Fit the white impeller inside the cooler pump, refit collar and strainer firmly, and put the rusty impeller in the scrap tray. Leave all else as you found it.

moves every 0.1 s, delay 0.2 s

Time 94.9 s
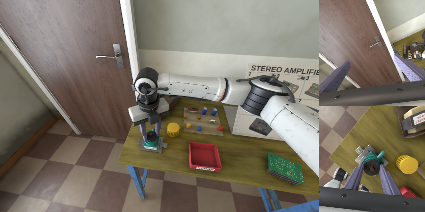C543 R491612322500600500585500552044e565548309 L411505286506532594593533483128e364543206 E489543

R501500500500446500500
R501500500500445500500
R501500500500445500500
R501500500500446500500
R501500500500446500500
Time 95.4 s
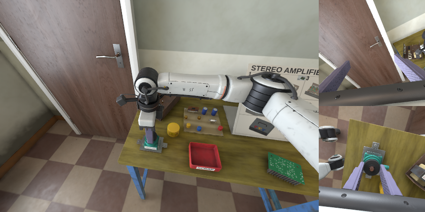C543 R491612322500600500498500600044e565545310 L411505286506532594593533483128e364543206 E489543

R501499500500446500500
R501499501500446500500
R501499501500446500500
R501499501500446500500
R500499501500446500500
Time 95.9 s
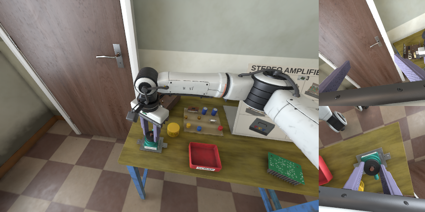C543 R491612322500600500413500550044e565543310 L411505286506532594593533483128e364543206 E489543

R500499501500446500500
R500499501500446500500
R500499501500445500500
R500499501500445500500
R500499500500450500513
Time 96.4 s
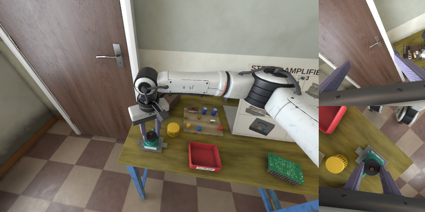C543 R491612322500600500412500452044e565542310 L411505286506532594593533483128e364543206 E489543

R500500500500469500500
R500500500500489500500
hold
hold
hold
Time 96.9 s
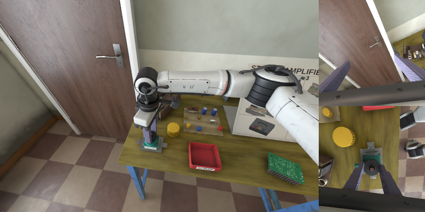C543 R491611322500600500464500407046e565541310 L411505286506532594593533483128e364543206 E489543

R500500500
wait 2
R500500500500522500500
R500500500500545500500
R500500500500553500500
R500500500500553500500
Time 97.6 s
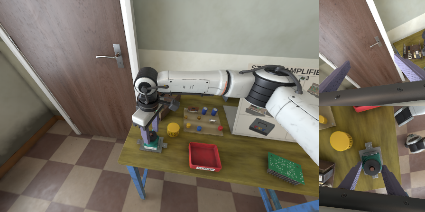C543 R491611322500600500443500418057e565541310 L411505286506532594593533483128e364543206 E489543

R500500500500553500500
R500500500500553501500
R500500500500554501500
R500500500500554500500
R500500500500553500500
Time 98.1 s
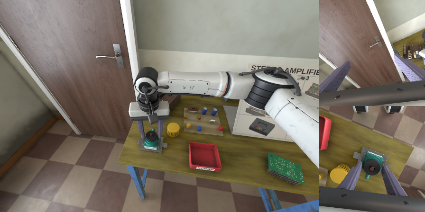C543 R491611322500600500400500504057e565543310 L411505286506532594593533483128e364543206 E489543

R500500500500553500500
R500500500500553500500
R499500500500553500500
R500500500500554500500
R500500500500554500500
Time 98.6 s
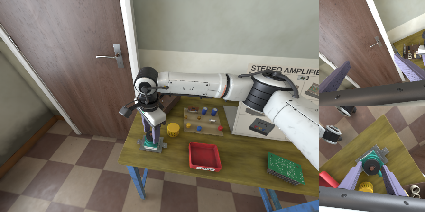C543 R491611322500600500451500587057e565544310 L411505286506532594593533483128e364543206 E489543

R500500500500553500500
R500500500500553500500
R500500500500553500500
R500500500500553500500
R500500500501553500500
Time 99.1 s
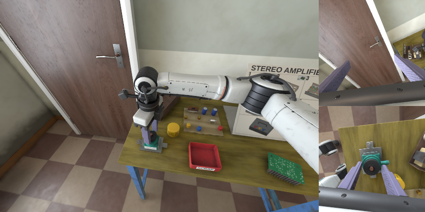C543 R491611322500600500549500587057e565547310 L411505286506532594593533483128e364543206 E489543

R500500500501553500500
R500500499500553500500
R500500499500554500500
R500500500500554500500e500500500
R500500500500553500500
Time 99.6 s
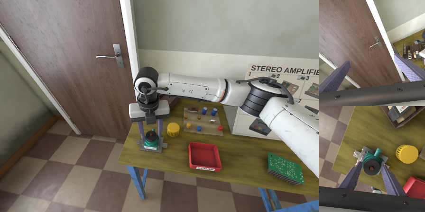C543 R491611322500600500600500505057e565549309 L411505286506532594593533483128e364543206 E489543

R500500501500553500500
R500500500500553500500
R500500500500553500500
R500500500500550500500
R500500500500531500500
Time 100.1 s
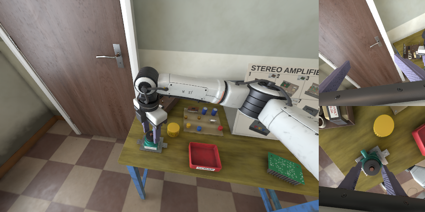C543 R491611322500600500557500418057e565551309 L411505286506532594593533483128e364543206 E489543

R500500500500511500500
hold
R500500500500499500460
R500500500500499500460
R500500500500500500460
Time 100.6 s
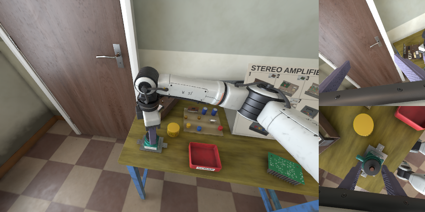C543 R491611322500600500522500402057e565552308 L411505286506532594593533483128e364543206 E489543

R500500500500500500460
R500500500500500500490
R500500500500500500490
R500500500500500500490
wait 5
R500500500500477500500
R500500500500454500500
R500500500500447500500
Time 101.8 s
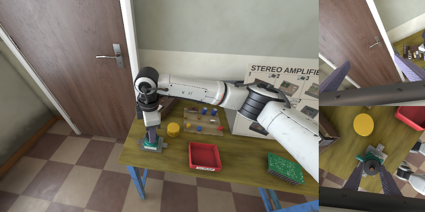C543 R491611322500600500527500404045e565552308 L411505286506532594593533483128e364543206 E489543

R500500500500447500500
R500499500500446500500
R500499500500446500500
R500499500500446500500
R500499500500446500500
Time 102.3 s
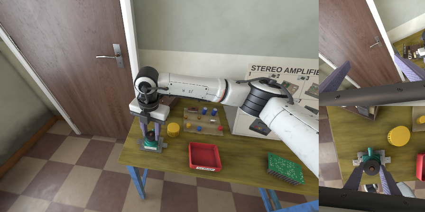C543 R491611322500600500596500471045e565549309 L411505286506532594593533483128e364543206 E489543

R500499500500446500500
R500499500500446500500
R501498500500446500500
R501498500500446500500
R501498500500446500500
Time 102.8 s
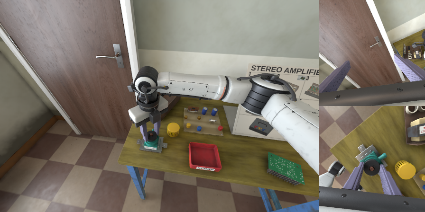C543 R491611322500600500574500567045e565547310 L411505286506532594593533483128e364543206 E489543

R501498500500447500500
R501498500500447500500
R501498500500446500500
R501498500500446500500
R501497500500446500500
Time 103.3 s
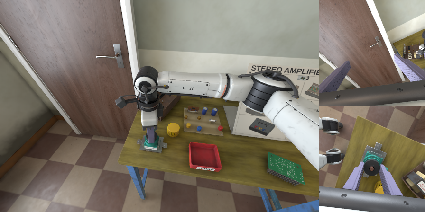C543 R491611322500600500482500598045e565545310 L411505286506532594593533483128e364543206 E489543

R501497500500446500500
R501497501500446500500
R501497501500446500500
R501497501500446500500
R500497501500447500500
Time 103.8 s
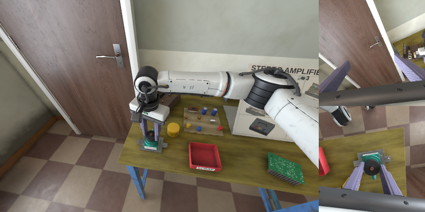C543 R491611322500600500406500535045e565543310 L411505286506532594593533483128e364543206 E489543

R500496501500447500500
R500496501500446500500
R500496501500446500500
R500496501500446500500
R500496501500450500500
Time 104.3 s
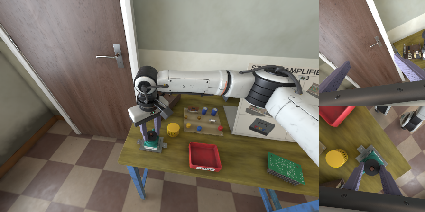C543 R491611322500600500421500438045e565541310 L411505286506532594593533483128e364543206 E489543

R500496500500469500500
R500500500500489500500
hold
hold
hold
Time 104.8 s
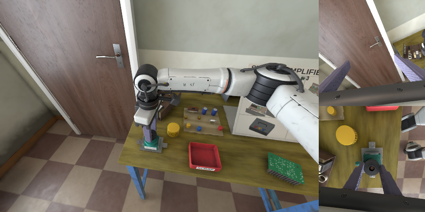C543 R491609322500600500469500405045e565540310 L411505286506532594593533483128e364543206 E489543

hold
R500495499
R500489500
R499482504500502500500
R497479509499505500500
R492488518500510500500
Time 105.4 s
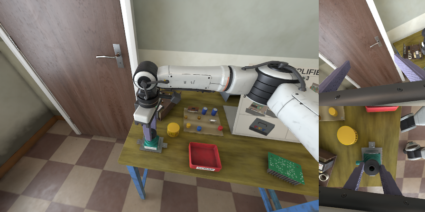C543 R491606322500600500468500405045e565539310 L411505286506532594593533483128e364543206 E489543

R488500526500514500500
R486507531500516500500
R486508532501517500500
R486510531501517500500
R487514530501516500500
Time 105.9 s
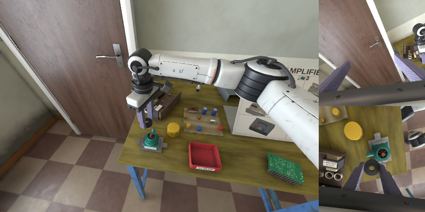C543 R486604335500600499447499415045e558537311 L411505286506532594593533483128e364543206 E489543

R489527525501514500500
R492538518501510501500
R496538509
R499530503501501500500
R500521501
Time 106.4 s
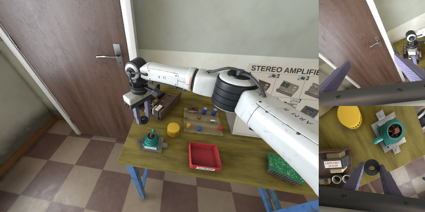C543 R480617348500600499428499431045e544542309 L411505286506532594593533483128e364543206 E489543

R500513500501500500521
hold
R500502500
R500500500
hold
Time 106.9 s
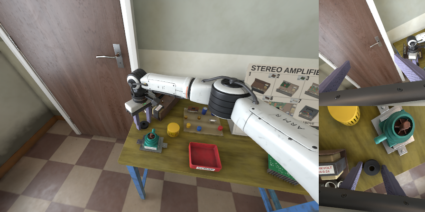C543 R480625348500600500428500431065e542548308 L411505286506532594593533483128e364543206 E489543

hold
hold
R500481500
R501461501500501500478
R505450504501507500500
R512450509503516500500
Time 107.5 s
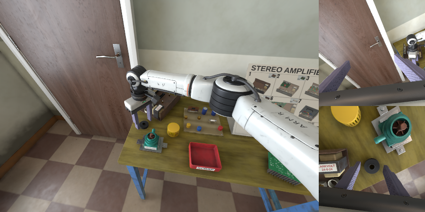C543 R480620348500600500428500431066e543546308 L411505286506532594593533483128e364543206 E489543

R523464519507530501500
R534480527509543503500
R539489531510549505500
R538489531511550506500
R538490530511550508500
